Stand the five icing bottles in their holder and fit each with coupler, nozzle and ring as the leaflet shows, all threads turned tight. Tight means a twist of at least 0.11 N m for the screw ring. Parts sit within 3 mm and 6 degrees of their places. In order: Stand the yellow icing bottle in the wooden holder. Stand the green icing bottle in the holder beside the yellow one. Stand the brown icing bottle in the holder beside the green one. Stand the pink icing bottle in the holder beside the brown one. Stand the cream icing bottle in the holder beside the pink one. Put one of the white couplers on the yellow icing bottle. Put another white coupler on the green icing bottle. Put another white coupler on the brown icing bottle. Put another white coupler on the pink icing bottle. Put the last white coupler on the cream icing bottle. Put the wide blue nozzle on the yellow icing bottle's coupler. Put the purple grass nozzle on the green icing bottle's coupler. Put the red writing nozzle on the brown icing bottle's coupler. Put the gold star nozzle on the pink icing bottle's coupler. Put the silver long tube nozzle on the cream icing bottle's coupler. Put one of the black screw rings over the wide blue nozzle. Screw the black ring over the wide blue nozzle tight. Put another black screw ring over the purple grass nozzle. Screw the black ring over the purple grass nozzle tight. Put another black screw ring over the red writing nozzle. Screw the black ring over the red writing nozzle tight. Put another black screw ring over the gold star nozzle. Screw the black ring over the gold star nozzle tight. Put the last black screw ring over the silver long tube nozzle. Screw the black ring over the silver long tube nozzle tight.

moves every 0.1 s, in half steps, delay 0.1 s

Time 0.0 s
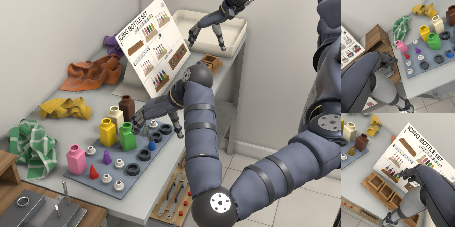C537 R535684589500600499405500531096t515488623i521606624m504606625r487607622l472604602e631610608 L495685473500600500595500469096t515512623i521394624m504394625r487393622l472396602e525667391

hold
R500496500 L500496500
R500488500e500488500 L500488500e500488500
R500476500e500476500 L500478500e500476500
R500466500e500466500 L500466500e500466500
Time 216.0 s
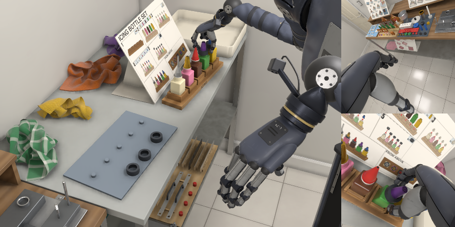C537 R536714637501600500404501529047t515516625i524578626m506577625r490540566l479539559e618667580 L539637383500600500590500544096t515512623i521394624m504394625r487393622l472396602e618620344

R497500501499396502500
R497502501499394502500
R497502501499392502500
R497502501500390500500
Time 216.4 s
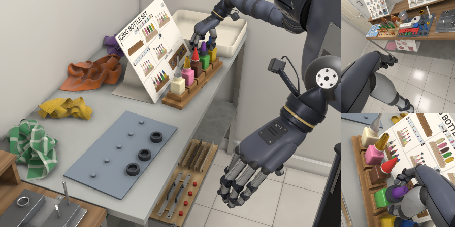C537 R536714637500600500412500453047t515516625i524578626m506577625r490540566l479539559e605657593 L539638383500600500590500544096t515512623i521394624m504394625r487393622l472396602e619620344

R498502499500392500500
R497502498500406500500
R498500499500446500500
R500498500500482500500
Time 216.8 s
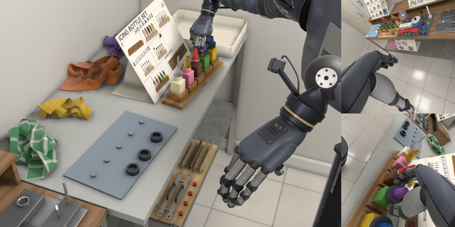C537 R535715637500600500457500410047t515516625i524578626m506577625r490540566l479539559e585649600 L539638383500600500590500544096t515512623i521394624m504394625r487393622l472396602e619620344

hold
hold
hold
Rt500502500i500498500m500499501
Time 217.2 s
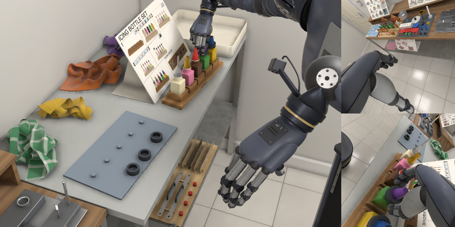C537 R535714637499600500458500409047t515516625i524578626m506577625r490540566l479539559e585648600 L539637383500600500590500544096t515512623i521394624m504394625r487393622l472396602e618620344

Rt500505500i500494500m500496501
Rt500505500m500495500
Rt500505500i500494500m500494500
Rt500500499i500494500m500494500
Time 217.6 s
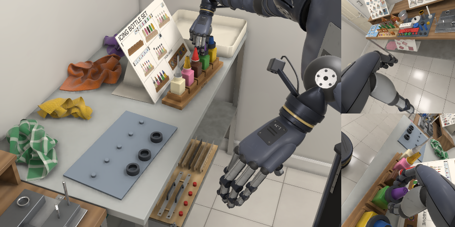C537 R535715637500600500458500409038t515520625i524572626m506573625r490540566l479539559e585648600 L539638383500600500590500544096t515512623i521394624m504394625r487393622l472396602e618620344

Rt500499500i499499500m500495500
Rt500506499i499497499m500499499
Rt501514498i499496498m500498498r500500498l500500498
Rt501518497i499493499m500496498r500500497l501500497
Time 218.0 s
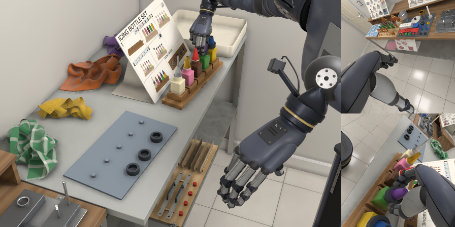C537 R535715637500600500458500409037t515520624i524571625m506571625r490540565l479539559e585649600 L539638383500600500590500544096t515512623i521394624m504394625r487393622l472396602e618620344

R500500500500532500500i499492498m500494498
R500500500501576498500m500493498r500500497l501501497
R503500499500602500500i499491498r500500497
R502500501502608501500l500500498
